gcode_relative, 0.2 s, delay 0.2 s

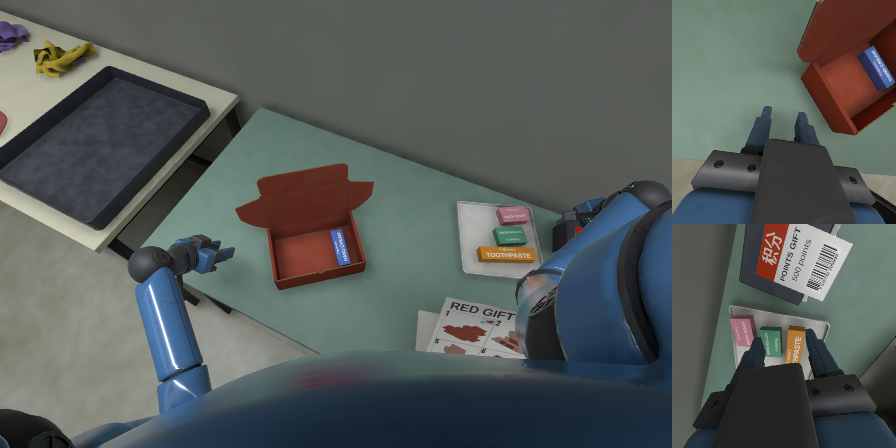R 349 -700 146, 17 -5 -98, -99 -1 -17, 59. L 499 204 131, 44 -40 -80, -63 -77 4, 35. Base. Head -12 61. Camera 95 -13 903, 47 -10 -88, -21 -98 0

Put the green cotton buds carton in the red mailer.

T1 G91 G1 X22.3 Y26.4 Z-22.5 A-2.5 B3.1 C-3.5 S59.2
